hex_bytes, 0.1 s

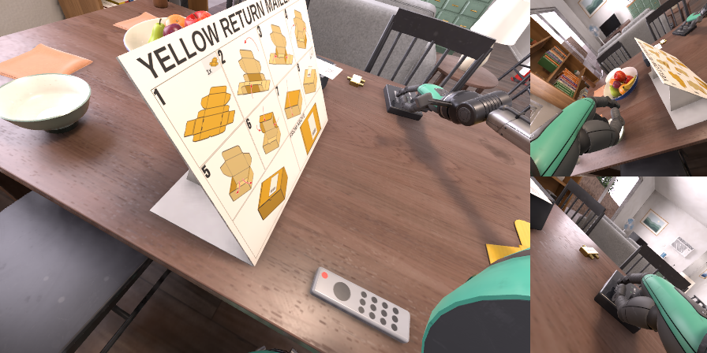R 455 352 569, 2 92 39, 5 -39 92, 0, tips 33 78 95, 29 110 122, 6 40 64, -10 38 59, -22 37 55. L -241 54 130, 3 99 13, -23 14 -96, 0, tips 33 -78 95, 29 -110 122, 5 -40 64, -10 -38 58, -22 -38 54. Base. Head -26 33. Camera 1114, 11 77 63, 99 -15 0

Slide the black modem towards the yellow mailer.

800800800800800800FF8800800800800800800800800800800800800800800800800800800800800800FFF800800800800800800800800800800800800800800800800800800800800
